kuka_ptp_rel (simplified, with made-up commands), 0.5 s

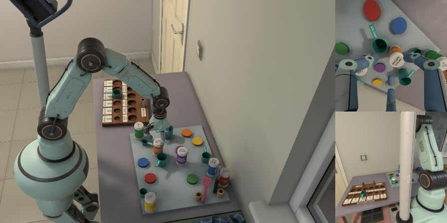R joints 3 20 112 1 43 -101, 442 -19 151, 0 1 -100, -13 99 1, 61, tips 0 -39 146, 33 19 146, -33 19 146. Torso joints 308. Base. Camera 223 -1117 1344, 17 72 -67, 98 -19 4

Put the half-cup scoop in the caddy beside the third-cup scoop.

PTP_REL {A1 4.72, A2 6.27, A3 0.34, A4 1.13, A5 -6.85, A6 -6.88}
